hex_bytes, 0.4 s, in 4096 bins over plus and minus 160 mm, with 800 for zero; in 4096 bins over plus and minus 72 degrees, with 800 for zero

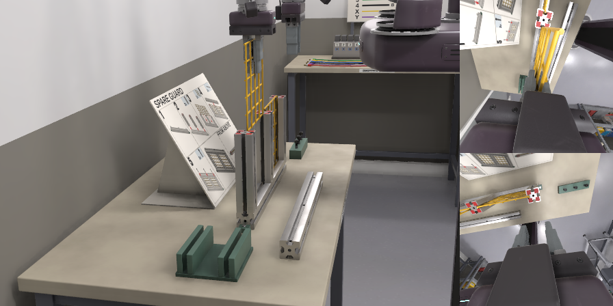R 164 190 1636, 0 100 0, 25 0 97, 36. L 47 195 1356, 0 100 1, 97 0 -25, 9. Base. Camera 537, -1 28 96, 100 3 0

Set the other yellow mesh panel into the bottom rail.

8008008008008008009D3805800A53800800800FFF800800800
